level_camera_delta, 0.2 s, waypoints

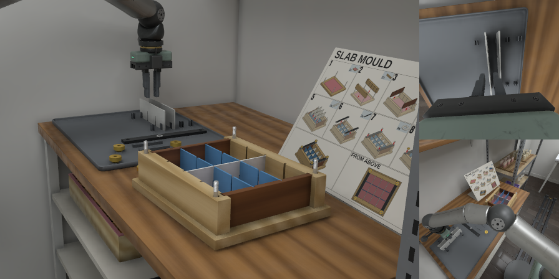R -163 304 1482, 0 100 0, 88 0 48, 18. Base. Camera 400, 0 29 96, 100 -2 0

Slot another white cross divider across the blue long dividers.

R500500499 B500500500
